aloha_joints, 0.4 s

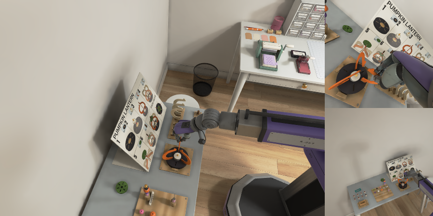R joints 19 83 67 -1 -45 0, 673 -205 131, 0 -2 -100, 94 -33 1, 0, tips 15 40 122, 24 54 121, 6 55 123, -8 29 65, -17 31 57. Torso joints 700. Base. Camera 803 346 1070, -5 -62 -78, -100 7 1
[0.335, 1.443, 0.067, -0.022, -0.790, 0.006, 0.00, 0.015, 0.040, 0.122, 0.024, 0.054, 0.121, 0.006, 0.055, 0.123, -0.008, 0.029, 0.065, -0.017, 0.031, 0.057, 0.700, 0.000, 0.000, 0.000]

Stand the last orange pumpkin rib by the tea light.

[0.336, 1.430, 0.068, -0.022, -0.777, 0.004, 0.00, 0.015, 0.047, 0.119, 0.023, 0.052, 0.120, 0.006, 0.051, 0.121, -0.008, 0.029, 0.063, -0.016, 0.031, 0.058, 0.700, 0.000, 0.000, 0.000]
